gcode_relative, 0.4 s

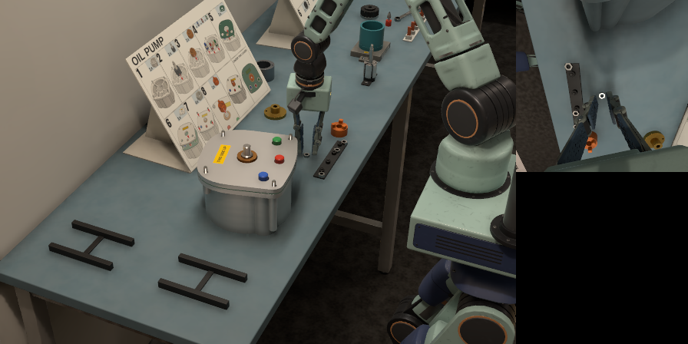R 436 -198 34, 3 -9 -100, 97 24 1, 22. Base. Camera -125 1283 1101, 34 -73 -59, -91 -42 -1

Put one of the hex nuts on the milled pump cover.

G91 G1 X0.8 Y-0.1 Z4.7 A2.0 B1.1 C13.9 S21.9
